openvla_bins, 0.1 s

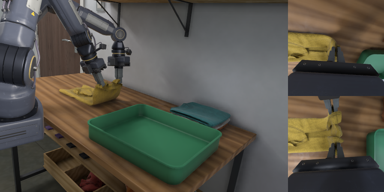R -197 -57 1046, 27 81 51, 80 10 -59, 7. L -126 -76 1140, -1 99 16, 80 10 -59, 6. Base. Camera 392, 8 -95 -30

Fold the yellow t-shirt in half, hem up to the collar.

122 120 131 126 129 125 13 122 121 132 126 128 125 14 128 128 128
